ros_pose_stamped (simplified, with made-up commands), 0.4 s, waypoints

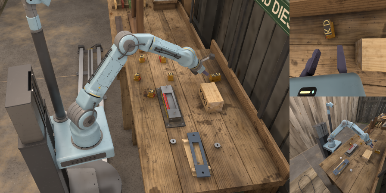R 756 90 96, 70 1 -71, 4 -100 2, 45. Base. Camera 82 -1012 1084, 21 70 -68, 96 -28 0
pose: {position: {x: 0.7559, y: 0.0905, z: 0.0959}, orientation: {x: 0.926, y: 0.019, z: 0.378, w: 0.000}}
gripper: {position: 0.0450}
base: {forward: 0.0000, left: 0.0000, turn_left: 0.000}

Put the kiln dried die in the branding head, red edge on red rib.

pose: {position: {x: 0.8213, y: 0.1049, z: 0.0625}, orientation: {x: 0.928, y: 0.021, z: 0.373, w: -0.006}}
